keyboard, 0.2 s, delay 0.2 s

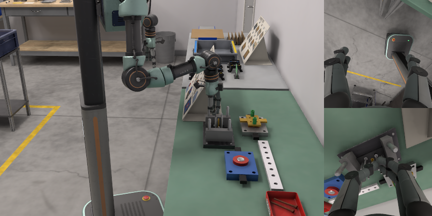R 215 671 1480, 11 99 5, 42 -10 90, 0, tips 0 -7 145, 12 6 145, -12 8 148. L -73 629 2080, 0 100 0, 24 0 -97, 126, tips 0 75 145, 12 -74 147, -12 -74 147. Base. Camera 783, -1 40 91, 100 2 0

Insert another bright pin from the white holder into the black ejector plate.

R> d1 f5 s1
